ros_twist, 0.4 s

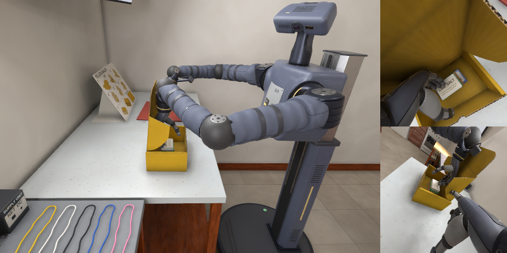R 544 -217 910, 4 13 -99, 28 95 14, 96, tips 18 -30 115, 29 143 97, 5 31 75, -8 26 74, -18 28 88. L 523 10 891, -53 -7 -84, -84 -1 54, 60, tips 15 -8 125, 21 -83 126, 4 -84 125, -13 -86 122, -28 -87 109. Base. Camera 488 813 1326, -5 -90 -43, -100 4 4

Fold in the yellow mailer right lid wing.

right_twist: {linear: {x: -0.012, y: 0.112, z: 0.025}, angular: {x: 0.00, y: 0.00, z: -0.33}}
right_gripper: {position: 0.096}
right_thumb: {thumb_x: 0.000, thumb_y: 0.000, thumb_z: 0.000}
right_index: {index_x: -0.015, index_y: 0.000, index_z: -0.002}
right_middle: {middle_x: 0.000, middle_y: 0.003, middle_z: -0.006}
right_ring: {ring_x: 0.000, ring_y: 0.002, ring_z: -0.005}
right_little: {little_x: 0.002, little_y: -0.003, little_z: -0.012}
left_twist: {linear: {x: 0.000, y: 0.000, z: 0.000}, angular: {x: 0.00, y: 0.00, z: 0.00}}
left_gripper: {position: 0.073}
left_thumb: {thumb_x: 0.000, thumb_y: 0.000, thumb_z: 0.000}
left_index: {index_x: 0.002, index_y: -0.004, index_z: -0.002}
left_middle: {middle_x: 0.000, middle_y: -0.002, middle_z: 0.000}
left_ring: {ring_x: 0.000, ring_y: 0.000, ring_z: 0.000}
left_little: {little_x: 0.000, little_y: 0.000, little_z: 0.000}
cmd_vel: {linear: {x: 0.000, y: 0.000}, angular: {z: 0.000}}
